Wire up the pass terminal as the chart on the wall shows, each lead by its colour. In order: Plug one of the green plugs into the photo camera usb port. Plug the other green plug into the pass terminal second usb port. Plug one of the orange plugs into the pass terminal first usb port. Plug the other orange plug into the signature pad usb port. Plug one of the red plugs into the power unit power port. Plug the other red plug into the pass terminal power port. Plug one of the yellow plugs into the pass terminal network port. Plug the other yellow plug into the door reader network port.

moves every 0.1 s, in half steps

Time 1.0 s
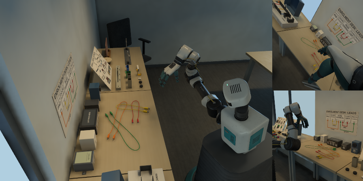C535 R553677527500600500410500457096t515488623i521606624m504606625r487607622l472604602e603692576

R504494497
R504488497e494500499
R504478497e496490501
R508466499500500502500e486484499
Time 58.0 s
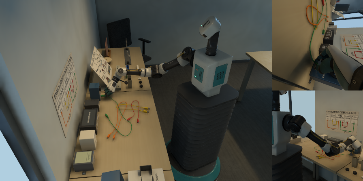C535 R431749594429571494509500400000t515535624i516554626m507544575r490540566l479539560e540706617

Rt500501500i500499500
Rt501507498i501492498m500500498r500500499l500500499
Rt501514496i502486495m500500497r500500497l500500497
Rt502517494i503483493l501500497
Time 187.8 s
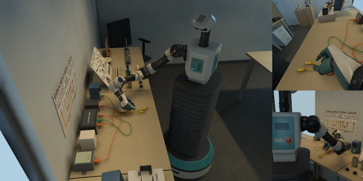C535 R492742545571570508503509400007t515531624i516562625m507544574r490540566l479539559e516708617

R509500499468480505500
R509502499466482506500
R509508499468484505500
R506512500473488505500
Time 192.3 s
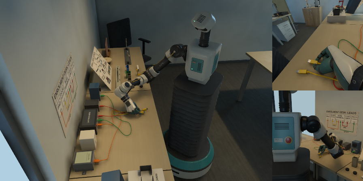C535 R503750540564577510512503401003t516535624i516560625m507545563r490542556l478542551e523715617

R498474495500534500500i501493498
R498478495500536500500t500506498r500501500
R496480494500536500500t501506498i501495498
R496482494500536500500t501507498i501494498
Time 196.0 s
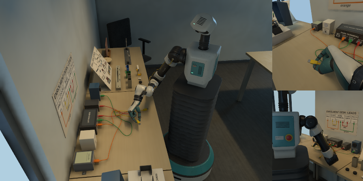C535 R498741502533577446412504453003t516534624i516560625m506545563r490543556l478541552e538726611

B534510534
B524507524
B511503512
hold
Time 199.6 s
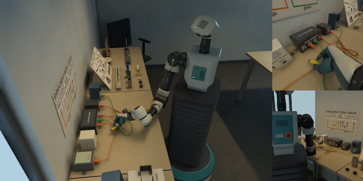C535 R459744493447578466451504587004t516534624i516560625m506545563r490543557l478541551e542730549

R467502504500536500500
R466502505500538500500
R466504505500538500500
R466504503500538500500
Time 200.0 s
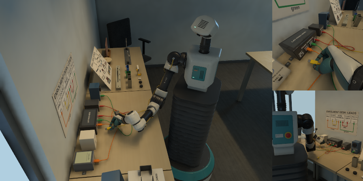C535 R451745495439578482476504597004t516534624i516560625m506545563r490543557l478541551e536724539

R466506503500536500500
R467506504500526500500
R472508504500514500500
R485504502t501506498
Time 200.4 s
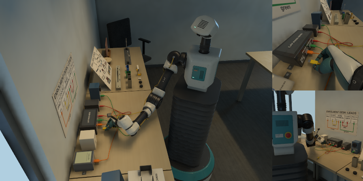C535 R444748496437578495496504600004t516534624i516560625m506545563r490543557l478541551e529716531

R497498501499502502500
hold
hold
hold
hold
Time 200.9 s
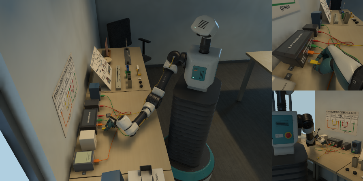C535 R443748496437577495497504600003t516534624i516560625m506545563r490543557l478541551e529715530

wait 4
R502494504
hold
R502496501
hold
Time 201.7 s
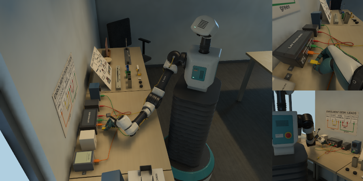C535 R443748496437577495497504600003t516534624i516560625m506545563r490543557l478541551e529715531

R502496501500498500500
R500498504501494503500
R497502505500492504500
R492500502
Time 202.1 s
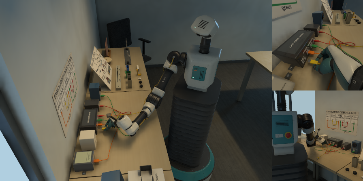C535 R443748497436576493493504600003t516534624i516560625m506545563r490543557l478541551e529716532

R487498502
R486496501
R487496499
R489494498
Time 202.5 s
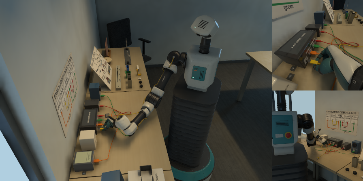C535 R439749496436576492493504600003t516534624i516560625m506545563r490543557l478541551e527715531

R495496501
R496496502
R497496501
R496494500
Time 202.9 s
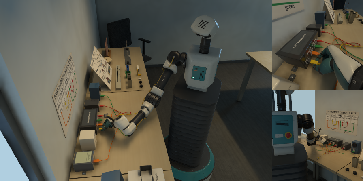C535 R438749496436576492493504600004t516534624i516560625m506545563r490543557l478541551e527714531

Rt501508498i501493498
R493496500t501510497i501491497
R492496502t502512497i502490497r500500499l500501500
R493494500t503513496i502488496
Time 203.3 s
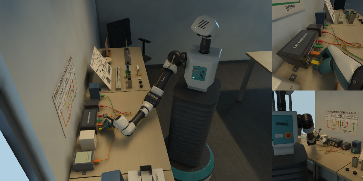C535 R437749496436576492493504600003t514534624i516559625m506545563r490543557l478541551e526713530

R496496500t503515495i502486495m500500499
Rt504515495i502485495
hold
hold
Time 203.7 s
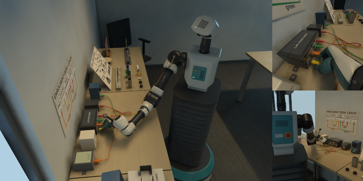C535 R437749496436576492493504600002t514535624i516559625m506545562r490543556l478542551e526712530

R502496501t504517494i503483494
R509496501
R511496502500494504500
R513496501499490509500t503515495i502486495l501500499
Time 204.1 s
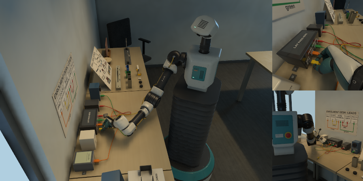C535 R437749496435575491491504600002t516535624i516559625m506545562r490543556l478542551e527714531

R511494502t502509497i501492497
Rt502507498i501494498
hold
Rt501507498i501493498
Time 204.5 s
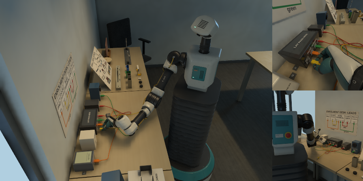C535 R438748496433574489488504599003t517534624i516560625m506545562r490543556l478542550e528716533

hold
hold
R502498501499494502500
R500498500499492502500
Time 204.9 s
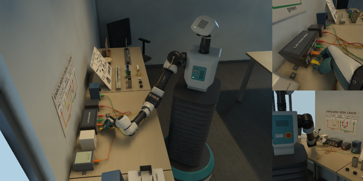C535 R438748496433573488487504599003t517534624i516560625m506545562r490543556l478542550e528717534

R499498502499494502500t500506498
R497496501m500500501l500500501
R497498501i501493498
R497496501
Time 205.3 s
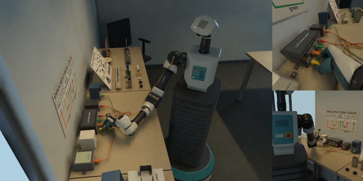C535 R437749496433573486484504599003t516534624i516560625m506545563r490543556l478542551e528717535

R497496501
R497494501
R496494500
R496496500
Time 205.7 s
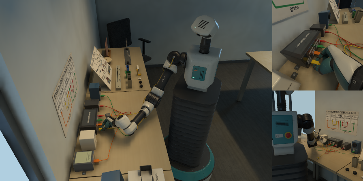C535 R436749496433573486484504599003t516534624i516560625m506545563r490543556l478542551e528717534

R494496499t502508498i502491497
R494496499t502510497i502489496
Rt503512497i502488496
Rt503514496i502487496
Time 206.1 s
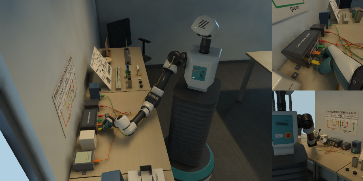C535 R436749496433573486484504599003t515534624i516559625m506545563r490543556l478542551e527716534

R497496501t503516495i502486495
Rt503515495
hold
hold
R496496500t504523491i504477490
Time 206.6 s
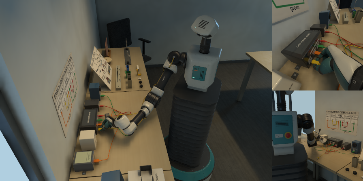C535 R436749496433573486484504599002t515535624i516559625m506545563r490543556l478542551e527716534

R493496500t505529487i506471486
Rt505530486i505470485
R494494499i504469484
R492494498
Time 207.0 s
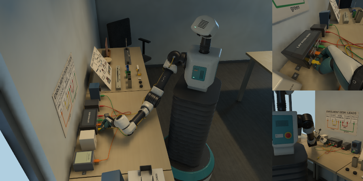C535 R435749496433573486485504599001t515536623i516559625m506545563r490543556l478542551e527715534

R492496498
R492496498t507529486i506470485
R490496497
hold
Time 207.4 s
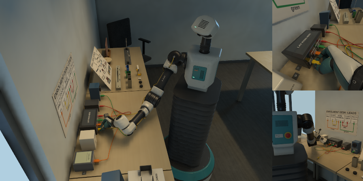C535 R435749496433573487485504599001t515536623i516560625m506545563r490543556l478542551e526715533

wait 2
R490496497
hold
R487496494
R484496495
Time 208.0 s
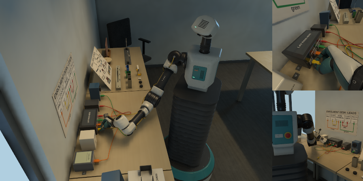C535 R434749495433573487485504599001t515536623i516560625m506545563r490543556l478542551e526714532

R484496495
R489498495500498500500t504530486m500500499
hold
R490496497
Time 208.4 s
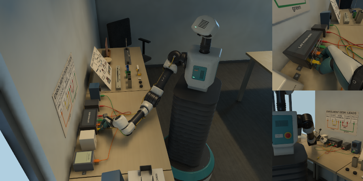C535 R433748495434574487485504599001t514537623i516560625m506545562r490543556l478542551e525713532

hold
hold
R496498500
R501498503
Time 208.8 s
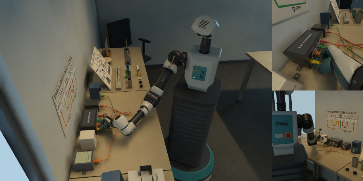C535 R433748495434574487485504599001t514536623i516560625m506545562r490543556l478542551e525714532

R505498503
R505498503
R502496501
R499496502
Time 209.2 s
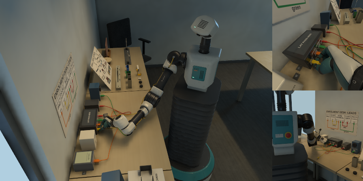C535 R434749496433573486484504599001t515536623i516560625m506545562r490543556l478542551e526715533

hold
hold
Rt502516494i503484494
R501494503t499500500i500499500
Rt500498500i500502500
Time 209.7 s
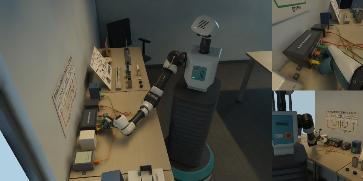C535 R434748496433573486484504599002t515535624i516560625m506545562r490543556l478542551e526715533

R502492501t500496500i499504500
R503488502i500504500
R506480501
R511472502t501497500i500501500m500499503r500498502l500499502
